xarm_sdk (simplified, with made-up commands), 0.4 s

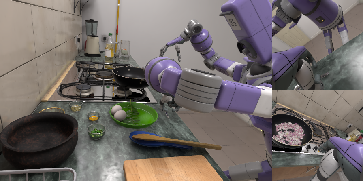R 519 -285 1081, 0 0 -100, 100 0 0, 96, tips 15 -12 123, 21 106 124, 4 106 125, -13 107 122. L 423 85 900, 4 -6 -100, 81 58 0, 10, tips 17 -29 106, 18 -65 108, 6 -44 74, -10 -40 66. Camera 345 802 1252, 30 -88 -35, -93 -36 10
right.set_servo_cartesian([519.3, -285.2, 1081.5, 179.9, 0.0, 90.0])
right.set_gripper_position(850)
right.move_thumb(14.9, -12.0, 123.1)
right.move_index(21.1, 105.6, 124.2)
right.move_middle(3.9, 106.3, 125.3)
right.move_ring(-12.5, 106.7, 121.6)
left.set_servo_cartesian([422.6, 85.4, 899.6, -179.9, 4.0, 125.5])
left.set_gripper_position(87)
left.move_thumb(17.3, -29.3, 106.2)
left.move_index(17.8, -64.6, 107.5)
left.move_middle(6.2, -43.5, 74.1)
left.move_ring(-10.0, -40.2, 66.1)

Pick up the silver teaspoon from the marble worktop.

right.set_servo_cartesian([519.4, -285.4, 1081.5, 179.9, 0.0, 90.0])
left.set_servo_cartesian([426.4, 86.6, 888.5, -181.4, 3.4, 122.3])
left.set_gripper_position(86)
left.move_thumb(17.4, -29.2, 106.2)
left.move_index(17.7, -64.7, 107.6)
left.move_middle(6.2, -43.8, 74.9)
left.move_ring(-10.0, -40.2, 66.8)
